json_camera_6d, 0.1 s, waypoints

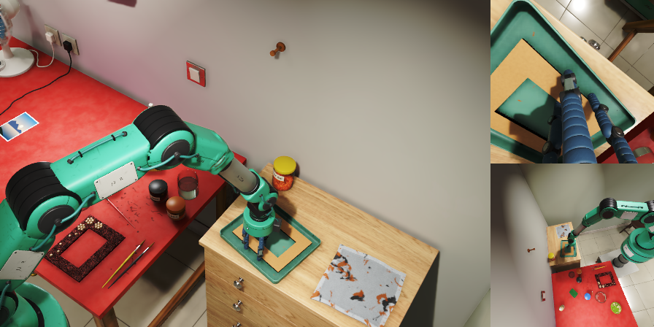R 38 287 1897, -3 66 75, -72 51 -48, 55. Camera 1660, 3 -67 -74
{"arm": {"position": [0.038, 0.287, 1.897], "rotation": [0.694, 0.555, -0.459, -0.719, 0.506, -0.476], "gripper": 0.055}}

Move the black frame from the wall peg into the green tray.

{"arm": {"position": [0.038, 0.288, 1.898], "rotation": [0.701, 0.550, -0.454, -0.713, 0.514, -0.476], "gripper": 0.076}}
